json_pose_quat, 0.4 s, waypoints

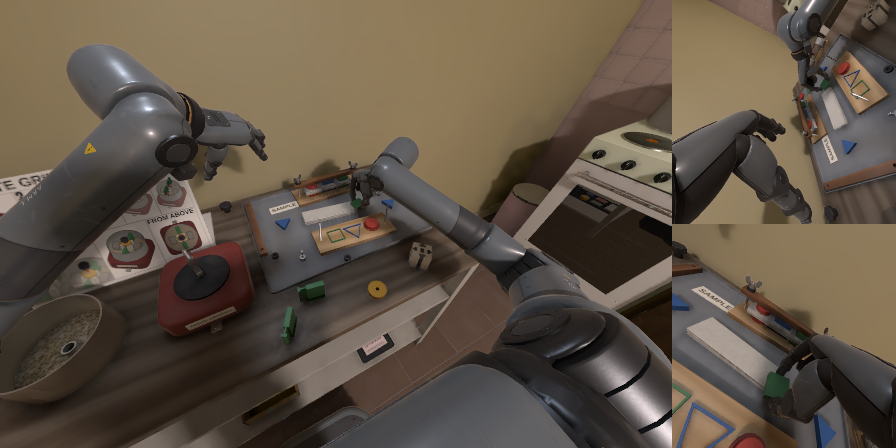R 608 -335 57, -1 8 -100, 100 -1 -1, 18, tips 16 21 124, 25 68 126, 6 44 68, -13 40 60. L 600 -21 266, 51 10 -86, -31 95 -8, 96, tips 17 13 122, 29 -106 123, 6 -107 125, -18 -107 121. Base. Camera 124 -34 508, 65 -29 -70, -41 -91 0
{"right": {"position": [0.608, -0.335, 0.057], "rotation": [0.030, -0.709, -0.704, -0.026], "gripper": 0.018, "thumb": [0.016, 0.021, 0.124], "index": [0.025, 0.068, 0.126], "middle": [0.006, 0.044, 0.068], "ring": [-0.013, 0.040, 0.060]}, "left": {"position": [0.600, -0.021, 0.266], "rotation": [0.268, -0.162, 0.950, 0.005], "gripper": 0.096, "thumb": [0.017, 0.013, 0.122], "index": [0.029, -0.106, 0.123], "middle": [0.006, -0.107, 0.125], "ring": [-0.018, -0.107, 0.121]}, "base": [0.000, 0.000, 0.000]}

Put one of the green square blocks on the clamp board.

{"right": {"position": [0.554, -0.256, 0.063], "rotation": [0.032, -0.762, -0.646, -0.027], "gripper": 0.004, "thumb": [0.018, 0.028, 0.123], "index": [0.024, 0.061, 0.124], "middle": [0.006, 0.044, 0.067], "ring": [-0.013, 0.041, 0.059]}, "left": {"rotation": [0.269, -0.168, 0.948, 0.008], "index": [0.029, -0.106, 0.124]}, "base": [-0.001, 0.000, 0.000]}
